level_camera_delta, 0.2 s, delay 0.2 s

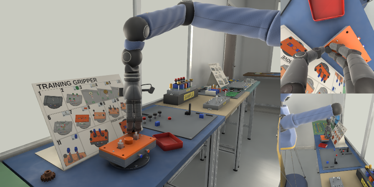R -31 263 697, 0 100 -3, 14 -3 -99, 10, tips 0 -17 177, 15 16 178, -15 15 178. Base. Camera 342, 0 19 98, 100 1 0

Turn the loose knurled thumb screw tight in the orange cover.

R503500500499587500490t500514494i500490496m500488496 B500500500
